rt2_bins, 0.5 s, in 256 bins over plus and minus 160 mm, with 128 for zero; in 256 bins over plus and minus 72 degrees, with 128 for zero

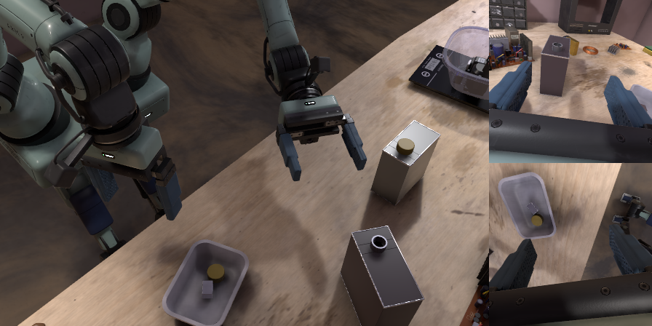R 436 -184 169, 10 4 -99, -93 -36 -11, 94. L 572 72 139, 83 -55 -11, -55 -83 0, 94. Camera 836 -399 724, -46 49 -74, 72 69 1

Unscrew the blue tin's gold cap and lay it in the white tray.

1 128 128 128 128 128 128 0 128 128 128 128 128 128 0
